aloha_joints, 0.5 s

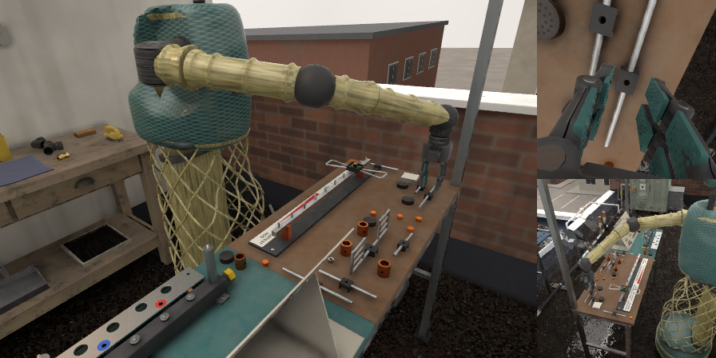R joints 85 -11 69 51 -81 -71 -28, 819 299 69, 0 0 -100, 100 0 0, 35. Torso joints 810. Base. Camera 1048 -853 616, -58 68 -44, 78 63 -5
[1.478, -0.197, 1.208, 0.888, -1.420, -1.248, -0.493, 0.31, 0.810, 0.000, 0.000, 0.000]

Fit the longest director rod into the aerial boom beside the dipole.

[1.448, -0.216, 1.182, 0.851, -1.422, -1.218, -0.503, 0.31, 0.810, 0.000, 0.000, 0.000]
